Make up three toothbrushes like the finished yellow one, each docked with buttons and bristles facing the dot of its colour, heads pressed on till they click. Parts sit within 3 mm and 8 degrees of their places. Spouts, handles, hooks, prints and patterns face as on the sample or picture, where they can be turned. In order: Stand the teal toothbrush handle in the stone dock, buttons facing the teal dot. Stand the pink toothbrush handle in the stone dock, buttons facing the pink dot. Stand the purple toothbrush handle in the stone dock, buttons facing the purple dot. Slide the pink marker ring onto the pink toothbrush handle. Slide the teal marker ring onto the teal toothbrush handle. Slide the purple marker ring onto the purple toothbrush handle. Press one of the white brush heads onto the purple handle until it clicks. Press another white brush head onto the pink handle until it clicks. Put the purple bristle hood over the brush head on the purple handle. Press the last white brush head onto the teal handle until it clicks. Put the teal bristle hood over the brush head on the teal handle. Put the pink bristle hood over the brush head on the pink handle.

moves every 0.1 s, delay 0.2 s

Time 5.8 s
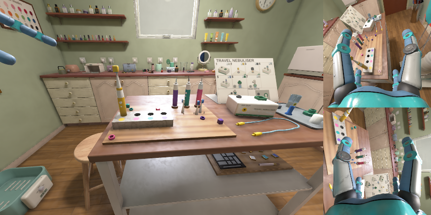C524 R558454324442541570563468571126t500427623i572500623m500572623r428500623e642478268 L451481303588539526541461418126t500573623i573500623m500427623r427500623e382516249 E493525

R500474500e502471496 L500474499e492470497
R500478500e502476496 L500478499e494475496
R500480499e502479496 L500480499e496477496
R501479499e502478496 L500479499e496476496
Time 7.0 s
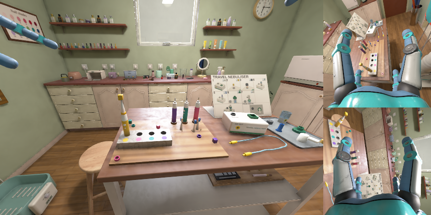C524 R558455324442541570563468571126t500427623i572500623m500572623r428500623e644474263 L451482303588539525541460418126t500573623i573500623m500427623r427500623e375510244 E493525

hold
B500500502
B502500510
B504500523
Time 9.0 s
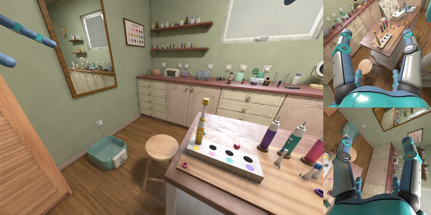C524 R558455325442541570563468571126t500427623i572500623m500572623r428500623e644473263 L451482303588539526541460418126t500573623i573500623m500427623r427500623e375510244 E493525

hold
hold
hold
R500498498
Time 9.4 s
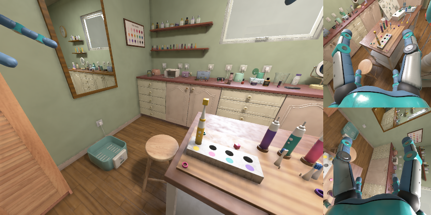C524 R558455324442541570563468571126t500427623i572500623m500572623r428500623e644473263 L451482303588539526541460418126t500573623i573500623m500427623r427500623e375510244 E493525

hold
hold
B500500500 E499500
E486503
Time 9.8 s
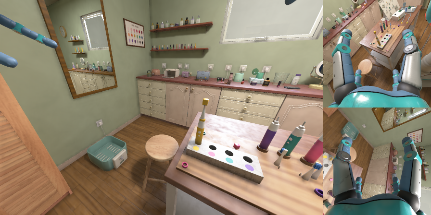C524 R558454324442541570563468571126t500427623i572500623m500572623r428500623e644473263 L451482303588539526541460418126t500573623i573500623m500427623r427500623e375510244 E493525

E459508
E425514
E397520
E382523
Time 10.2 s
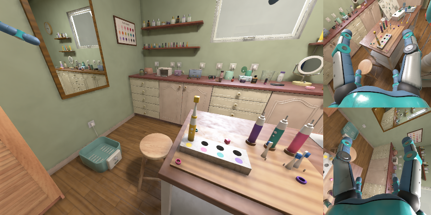C526 R543454331432541561552468579126t500427623i572500623m500572623r428500623e637473284 L440482295584539538553461425126t500573623i573500623m500427623r427500623e374509226 E485526

E385522
E405518
E440512
hold
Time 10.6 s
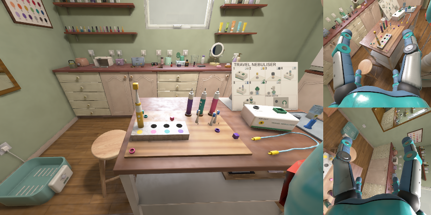C531 R491452339411541522509468594126t500427623i572500623m500572623r428500623e596471341 L417480259556539573582461458126t500573623i573500623m500427623r427500623e391508166 E457532

hold
hold
hold
hold
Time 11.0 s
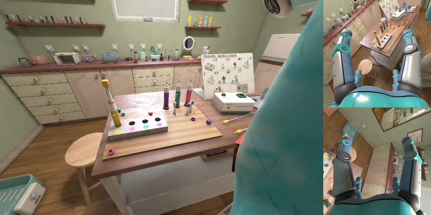C532 R480451337410541513499468595126t500427623i572500623m500572623r428500623e584470350 L414479250548539578586460467126t500573623i573500623m500427623r427500623e398507155 E451533

hold
hold
Ri504500498r496500498
Ri511500494r489500494
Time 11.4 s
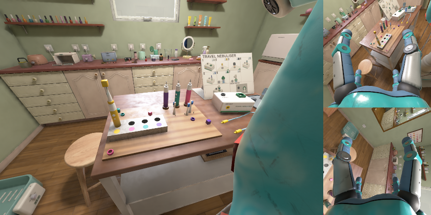C532 R479451337410541513499468595126t500427623i572500623m500572623r428500623e584470350 L414479250548539578586460467126t500573623i573500623m500427623r427500623e398507155 E451533

Ri517500490r483500490
Ri516500491r484500491
Ri512500492r488500492
Ri508500494r492500494
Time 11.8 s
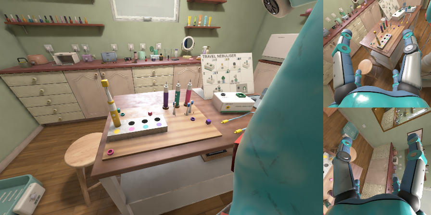C532 R479451337410541513499468595126t500427623i587500616m500572623r413500616e584470350 L414479250548539578586460467126t500573623i573500623m500427623r427500623e398507155 E451533

Ri506500495r494500495
hold
R500499499
R500499498499499500500
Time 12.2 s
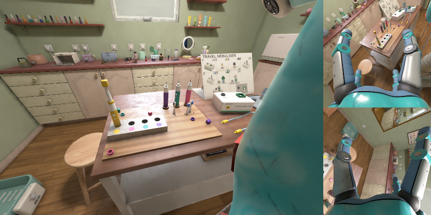C532 R479451337410541513499468595126t500427623i596500609m500572623r404500609e584470350 L414479250548539578586460467126t500573623i573500623m500427623r427500623e398507155 E451533

R499499496497498501500
R498500492493497502500e502501499
R496500487489495503500e504501499
R496500483485494505500e502506499
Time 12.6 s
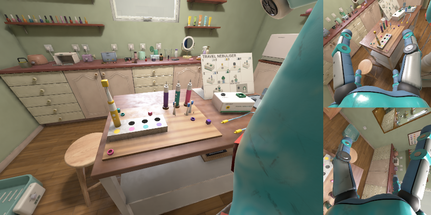C532 R479452335409540508497473596126t500427623i597500608m500572623r403500608e584471350 L414480250548539578586460467126t500573623i573500623m500427623r427500623e398507155 E451533

R496499481481493506500e503510499
R496495479477491507500e503507498
R496491477472491508500e503507498
R497488479468491509500e503511498
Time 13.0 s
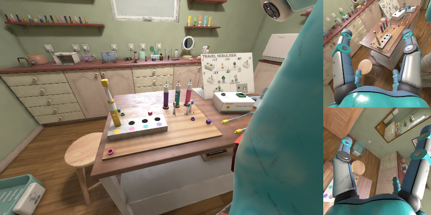C532 R477452328406534491489496599126t500427623i597500608m500572623r403500608e585473350 L414479250548539578586460467126t500573623i573500623m500427623r427500623e398507155 E451533

R499483483464492510500e504511497
R500479490460493510500e505512497
R502475498456495511500e505513496
R503474510453497511500e506516496
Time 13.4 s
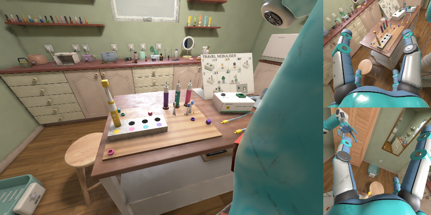C532 R476444319406505465472549583126t500427623i597500608m500572623r403500608e587478348 L414479250548539578586460467126t500573623i573500623m500427623r427500623e398507155 E451533

R504475523450499511500e506515495
R505480537448502511500e507514494
R507488549447505510500
R508499560445507509500e508514493
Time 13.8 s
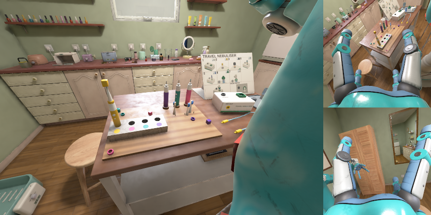C532 R477433329409465476459587528126t500427623i597500608m500572623r403500608e590484346 L414479250548539578586461467126t500573623i573500623m500427623r427500623e398507155 E451533

R510512567446510509500
R513529571446513507500
R517543569447515505500
R522556564448518504500e510511491
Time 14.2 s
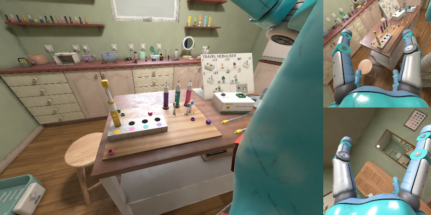C532 R481436355414452518449580469126t500427623i596500608m500572623r404500608e593489344 L414479250548539578586460467126t500573623i573500623m500427623r427500623e398507155 E451533

R526568556451520502500e508513491
R529575546453520500500e509511491
R532577533457520498500e508507492
R535576520461520497500
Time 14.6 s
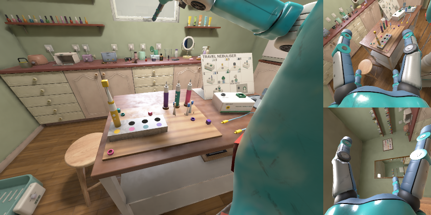C532 R492469386430490571430533436126t500427623i596500608m500572623r404500608e599494339 L414479250548539578586460467126t500573623i573500623m500427623r427500623e398507155 E451533

R536574509464520495500
R535566501468518494500
R534558494472517494500
R532550489475515494500
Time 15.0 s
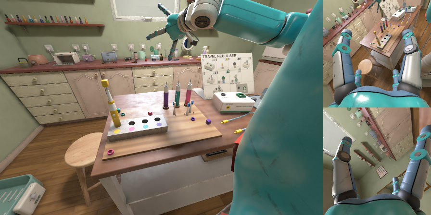C532 R508503392454537581414506449126t500427623i596500608m500572623r404500608e602497335 L414479250548539578586460467126t500573623i573500623m500427623r427500623e398507155 E451533

R527540487480512494500
R522531488484510494500
R517522490488507495500
R512513493492505497500
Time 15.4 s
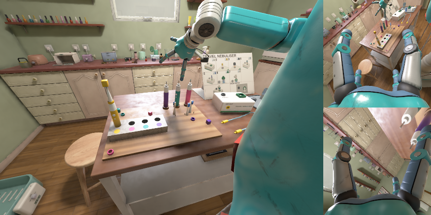C532 R521523387474565572406500466126t500427623i596500608m500572623r404500608e605499333 L414479250548539578586461467126t500573623i573500623m500427623r427500623e398507155 E451533

R506505496
R502501499
hold
hold
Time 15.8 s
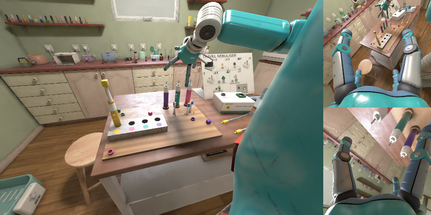C532 R524527385479570568405500470126t500427623i596500608m500572623r404500608e605499332 L414479250548539578586461467126t500573623i573500623m500427623r427500623e398507155 E451533

hold
hold
hold
R500497499
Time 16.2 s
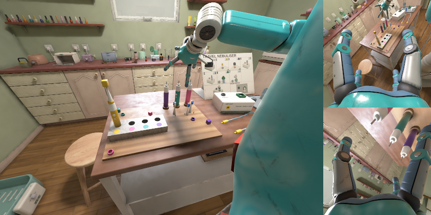C532 R524527385479570568405500470126t500427623i596500608m500572623r404500608e605499332 L414479250548539578586460467126t500573623i573500623m500427623r427500623e398507155 E451533

hold
hold
hold
R501504500t500507500m500494500
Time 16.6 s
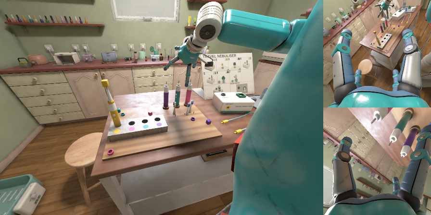C532 R524527385479570568405500470126t500427623i596500608m500572623r404500608e605499332 L414479250548539578586460467126t500573623i573500623m500427623r427500623e398507155 E451533

R501511499t500512500m500488500
R501519499t500512500
R501523500t500510499m500490499
R501523500t500507500m500490500
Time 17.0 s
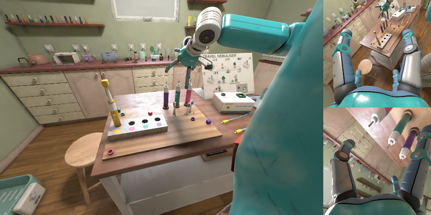C532 R524532385479570568405500470111t500438623i596500608m500562624r404500608e605501331 L414479250548539578586460467126t500573623i573500623m500427623r427500623e398507155 E451533

R501519499500500499500t500505500m500489500
R501514499t500504500m500488500
R500508500t500505500m500489500
Rt500507500m500489500
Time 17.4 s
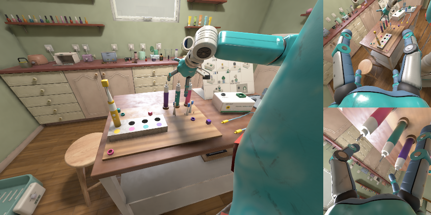C532 R524540385479570568405501470092t500445623i596500608m500551623r404500608e605505329 L414479250548539578586460467126t500573623i573500623m500427623r427500623e398507155 E451533

Rt500508500m500488500
Rt500508500m500488500
Rt500508500m500488500
Rt500508500m500489500
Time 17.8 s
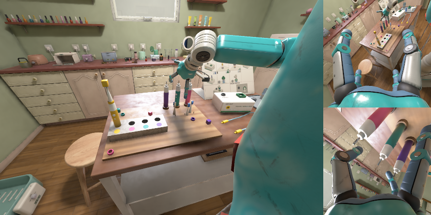C532 R524542385480571568405501470073t500453623i596500608m500539623r404500608e605506328 L414479250548539578586461467126t500573623i573500623m500427623r427500623e398507155 E451533

Rt500512500m500494500
Rt500512500m500495500
Rm500499500
Rt500506498i498500501m500488496r502500501
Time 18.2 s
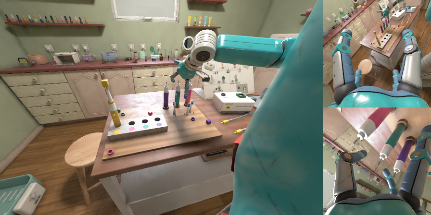C532 R524542385479571568405501470049t500466623i596500608m500528623r404500608e605506328 L414479250548539578586460467126t500573623i573500623m500427623r427500623e398507155 E451533

Rt500503500i499500500m500499500r501500500
R501501499t500506498i499500501m500492497r501500501
R501506499499500501500t500501501i502500499m500505502r498500499
R500513498t500501501m500504501
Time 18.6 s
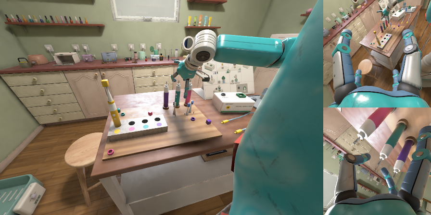C532 R524542385479570568405501470037t500473623i595500609m500523622r405500609e605506328 L414479250548539578586460467126t500573623i573500623m500427623r427500623e398507155 E451533

R500520498t500499501
R500523499
R501520499500499499500
R501514499500498498500t500504500m500496500
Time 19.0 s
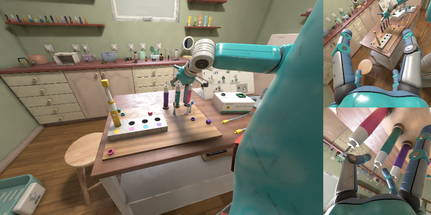C532 R524550384479571567405500470039t500473623i596500609m500526623r404500609e604510326 L414479250548539578586460467126t500573623i573500623m500427623r427500623e398507155 E451533

Rt500505500m500495500
R500501500500500500500t500505500
R500499500500501501500t500505500m500495500
Rt500505500m500495500
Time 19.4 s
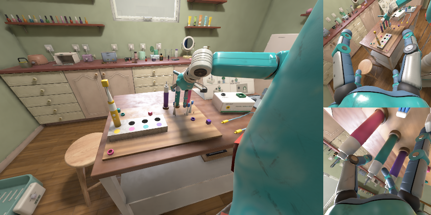C532 R524554384479571567405502469031t500478623i596500609m500523623r404500609e604511325 L414479250548539578586461467126t500573623i573500623m500427623r427500623e398507155 E451533

R501498500500501501500t500505500m500495500
Rt500505500m500495500
R500499499t500505500m500495500
Rt500503499m500496498
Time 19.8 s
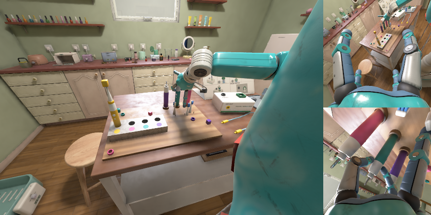C532 R524554384479571567405500470022t500483623i596500609m500518624r404500609e604512325 L414479250548539578586461467126t500573623i573500623m500427623r427500623e398507155 E451533

Rt500508495i498500501m500487493r502500501
Rt500513492i496500504m500479488r504500504
Rt500515491i493500505m500477487r507500505
Rt500515492i494500505r506500505
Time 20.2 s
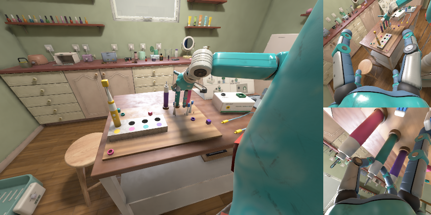C532 R524554384479571567405500470019t500484623i593500611m500517623r407500611e604512325 L414479250548539578586460467126t500573623i573500623m500427623r427500623e398507155 E451533

R501494500i495500504r505500504
R501487500i494500504r506500504
R500478499499497500500i496500503r504500503
R498469498498493499500
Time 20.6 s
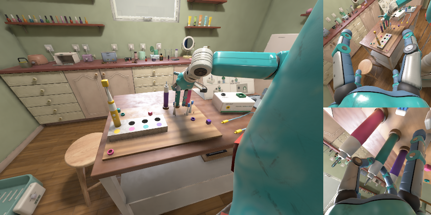C532 R524552384479571567405500470018t500485623i587500616m500516623r413500616e604511325 L414479250548539578586460467126t500573623i573500623m500427623r427500623e398507155 E451533

R494465494497488498500i497500501r502500501
R488464487496484498500i499500500r501500500
R482469479497483498500e501478510
R475477473497482499500i496500502r502500501
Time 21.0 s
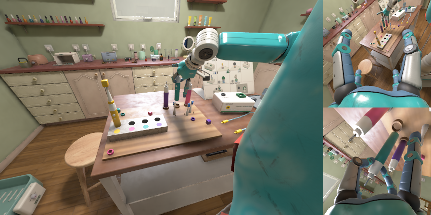C532 R521538381470575559411501454018t500485623i583500619m500516623r417500618e607498331 L414479250548539578586461467126t500573623i573500623m500427623r427500623e398507155 E451533

R472487470497482499500i494500503r505500503
R471494469499482500500
R471498469499482501500
R471501469499481501500i497500501
